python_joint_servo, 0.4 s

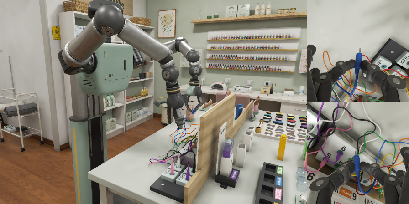R joints 119 17 -122 107 -55 9 44, 539 -49 1009, 19 8 -98, -69 72 -7, 5, tips 0 -13 145, 23 79 145, 0 9 146, -23 78 145. L joints 121 54 -127 117 -66 12 -4, 477 274 993, 3 -10 -99, 90 44 -2, 5, tips 0 12 144, 23 -78 145, 0 -10 146, -23 -78 145. Torso joints 768. Base. Camera 915 -890 1323, -51 83 -23, 85 53 1
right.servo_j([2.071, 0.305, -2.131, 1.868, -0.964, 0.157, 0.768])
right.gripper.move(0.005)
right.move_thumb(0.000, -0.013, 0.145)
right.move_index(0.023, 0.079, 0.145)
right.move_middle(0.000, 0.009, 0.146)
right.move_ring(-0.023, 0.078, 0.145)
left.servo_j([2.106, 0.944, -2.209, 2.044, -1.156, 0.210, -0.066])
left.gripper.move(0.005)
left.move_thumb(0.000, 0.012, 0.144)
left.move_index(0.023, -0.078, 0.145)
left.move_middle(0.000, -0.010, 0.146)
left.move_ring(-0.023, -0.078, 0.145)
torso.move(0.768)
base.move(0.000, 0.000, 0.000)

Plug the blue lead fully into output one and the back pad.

right.servo_j([1.980, 0.314, -2.062, 1.746, -0.784, 0.022, 0.725])
right.gripper.move(0.000)
right.move_thumb(0.000, 0.011, 0.132)
right.move_index(0.023, 0.078, 0.145)
right.move_middle(0.000, -0.025, 0.123)
left.servo_j([2.018, 1.041, -2.146, 1.852, -0.971, 0.355, -0.300])
left.gripper.move(0.000)
left.move_thumb(0.000, -0.011, 0.132)
left.move_middle(0.000, 0.025, 0.123)
